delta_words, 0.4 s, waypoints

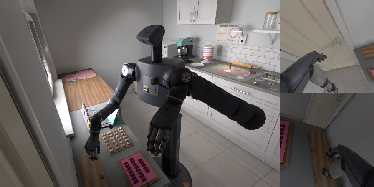R -327 758 717, -1 100 1, -20 1 -98, 29, tips 14 25 124, 24 69 125, 7 69 125, -10 40 66, -21 39 59. L 44 386 424, 0 100 0, 67 0 74, 96, tips 15 12 123, 21 -106 124, 4 -106 125, -13 -107 122, -28 -104 102. Base. Camera 860, -3 44 90, 100 7 0

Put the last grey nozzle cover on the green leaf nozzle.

R right 35 down 31 near 84 ccw 18 tipright 1 close 1t500500500i500500500m500500500r500499499l500500500 L right 0 tipaway 0 B500500500
